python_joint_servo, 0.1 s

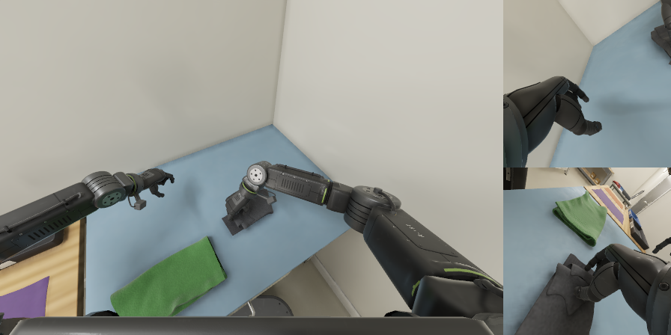R joints 54 17 -81 80 91 -65 -68, 411 50 222, 0 0 -100, -51 86 0, 22, tips 13 16 104, 13 64 105, 6 36 62, -8 34 55, -18 33 49. L joints 19 75 -41 115 52 -31 20, 477 297 305, 15 -7 -99, -89 42 -17, 28, tips 13 -12 105, 13 -67 105, 5 -36 63, -8 -34 56, -18 -33 50. Torso joints 781. Base. Head 0 50. Camera 130 2 833, 64 0 -77, 0 -100 0
right.servo_j([0.943, 0.295, -1.409, 1.404, 1.582, -1.136, -1.184])
right.gripper.move(0.022)
right.move_thumb(0.013, 0.016, 0.104)
right.move_index(0.013, 0.064, 0.105)
right.move_middle(0.006, 0.036, 0.062)
right.move_ring(-0.008, 0.034, 0.055)
right.move_little(-0.018, 0.033, 0.049)
left.servo_j([0.327, 1.307, -0.724, 2.009, 0.914, -0.548, 0.349])
left.gripper.move(0.028)
left.move_thumb(0.013, -0.012, 0.105)
left.move_index(0.013, -0.067, 0.105)
left.move_middle(0.005, -0.036, 0.063)
left.move_ring(-0.008, -0.034, 0.056)
left.move_little(-0.018, -0.033, 0.050)
torso.move(0.781)
base.move(0.000, 0.000, 0.000)
head.move(0.001, 0.874)

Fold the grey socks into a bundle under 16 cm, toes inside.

right.move_index(0.013, 0.063, 0.105)
right.move_middle(0.006, 0.037, 0.063)
right.move_ring(-0.008, 0.034, 0.054)
left.move_thumb(0.013, -0.011, 0.104)
left.move_middle(0.006, -0.036, 0.063)
left.move_ring(-0.008, -0.034, 0.055)
left.move_little(-0.018, -0.033, 0.049)
